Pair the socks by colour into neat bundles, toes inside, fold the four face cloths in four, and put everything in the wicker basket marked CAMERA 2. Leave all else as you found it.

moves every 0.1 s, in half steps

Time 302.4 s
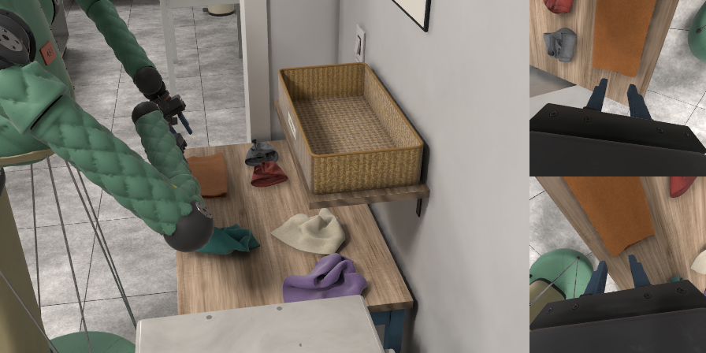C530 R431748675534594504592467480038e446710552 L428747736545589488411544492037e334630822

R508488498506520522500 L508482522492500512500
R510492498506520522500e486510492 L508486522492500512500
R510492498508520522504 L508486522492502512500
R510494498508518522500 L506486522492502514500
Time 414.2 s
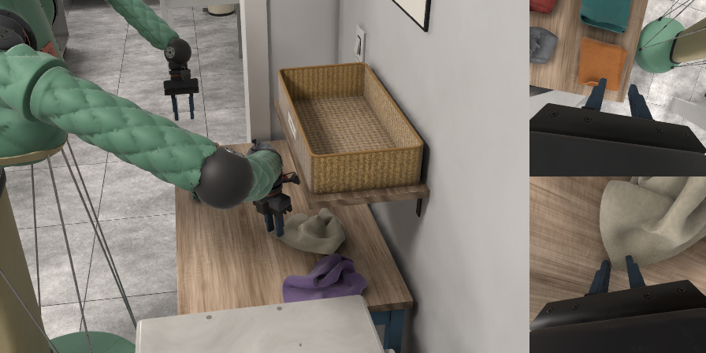C530 R498768624509600498566493425029e470655515 L429733738504593463401500489039e338619823

R502498492496500498494
R504500492496500496500
R504500492496500494493
R504498492496500496500
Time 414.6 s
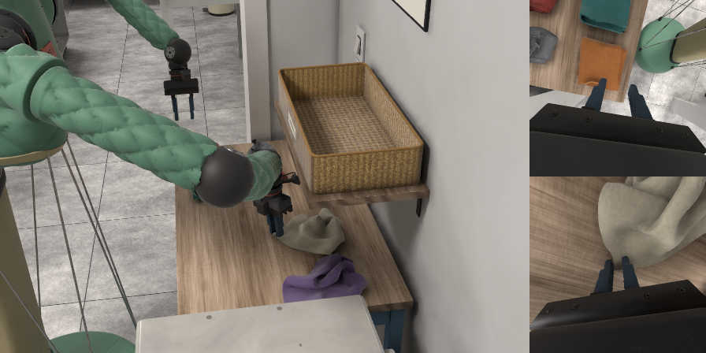C530 R499768623511599496566489425016e470655515 L429733738504593463401500489039e338619823

R504498492496500496493
R504500492
R504500492498500498500
hold
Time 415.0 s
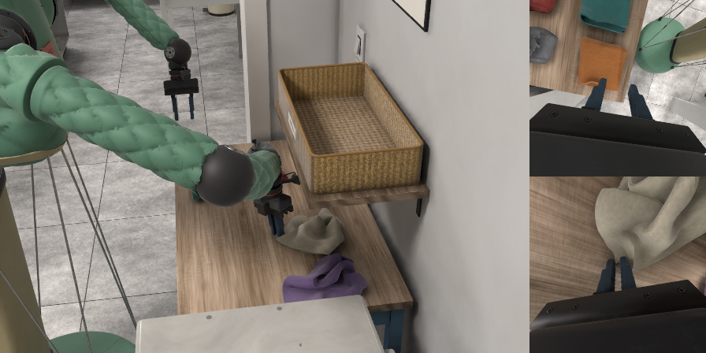C530 R500768622513599493565486426011e471654516 L429733738504593463401500489039e338619823

R500500496
R498500498500500500496
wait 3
R498500498
hold
hold
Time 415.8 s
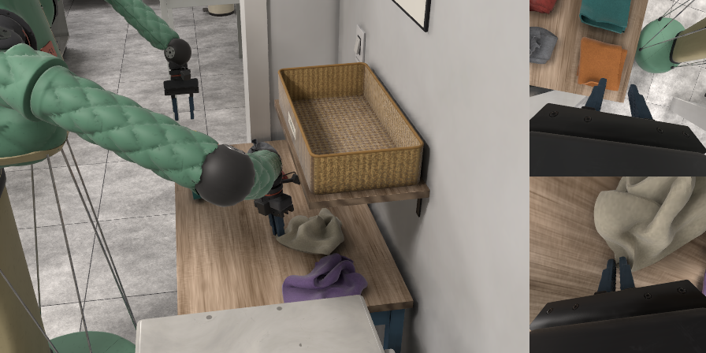C530 R501768622514599493565486426008e471654516 L429733738504593463401500489039e338619823

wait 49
R492498498 L498496496498498498500
R484494498502502500500 L500494492496496498500
R476486500 L500494488496496498500
R468480502502502498500e502496502 L502492486496494496500
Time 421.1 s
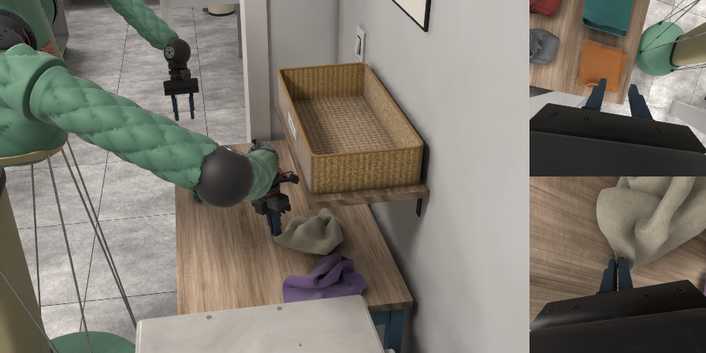C530 R498767622513599493565486425005e470654514 L429732737506592461401501487039e337619823

R468474504502504498495 L504492482494494496500
R466472504502504498500 L504490480494494496500
R466470504 L504490480494494496500
R466468506500504498500 L504490478494492494500
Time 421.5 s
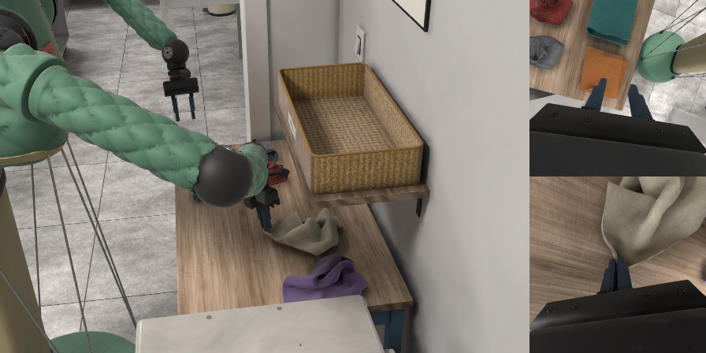C530 R491762623515599494563486424003e470652512 L430731733511590458402503482039e337619823

R468466506500506500500 L504490476492490494500
R468464506500506502500 L506490474492488494500
R466458506496506506500e510486510 L508490472490486492500
R464456506496506506500e512482516 L508490470488486490500
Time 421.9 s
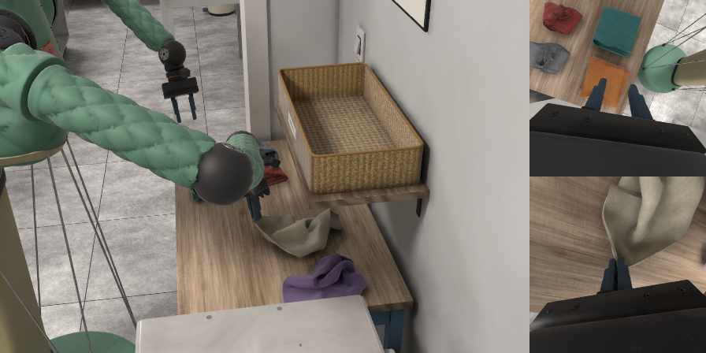C530 R485754624513599493560486421003e470650512 L432730728519587453404506474039e337619823

R466452508494508508500 L508488468486484490500
R466448508494508508500 L508486466486484490500
R466446510496508508500 L508488464486484490500
R468444510496508506500 L510488464486484490500
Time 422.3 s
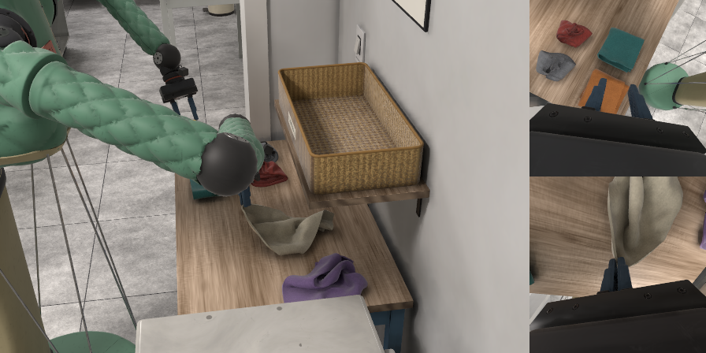C530 R478744626508599489556486419003e472647513 L434728722530580448408510462039e337619823

R470444510494508506500 L510488462486484490500
R472444512494508508500e516478522 L510488462486484490500
R476446512496510510500e516476524 L510488462486484490500
R478446512496510510500e512484518 L510486464486484490500
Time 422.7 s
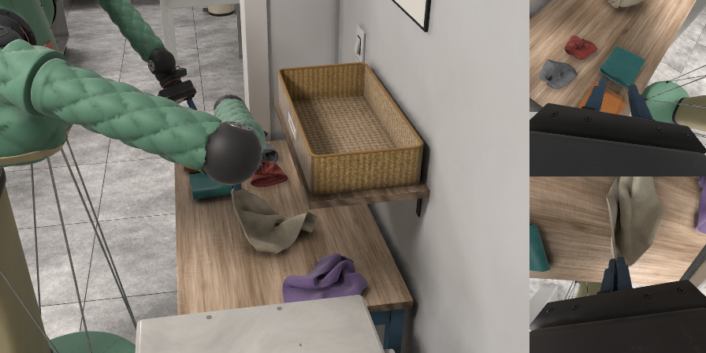C530 R472732629502599485552486416003e475642516 L437725714542572444414512450039e339620823

R482452512496506510500e510490518 L506488468488486490500
R484458512496506510500e510492520 L504490470490488492500
R486462510498506510500e510488520 L504492470490488492500
R486460510498506510500e510486518 L506490470490488492500
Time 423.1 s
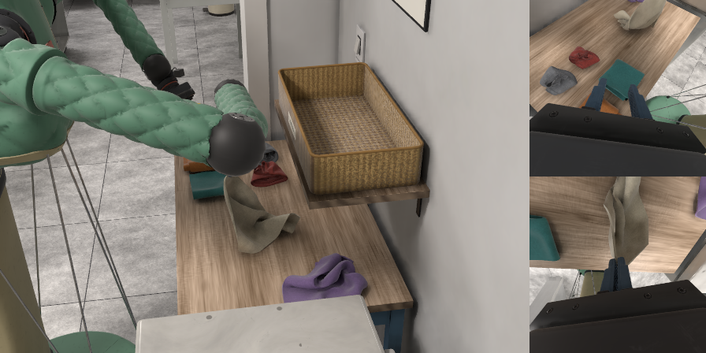C530 R469723632494598482549488414003e476639519 L439724708552564443420512441039e342623822

R486456512498508510500e508492518 L506490470490488492500
R486454512496508512500e508494518 L506490468488486492500
R486450514496508514500e510490522 L508488464486484490500
R486446516496508514500e512484526 L508486462486482490500
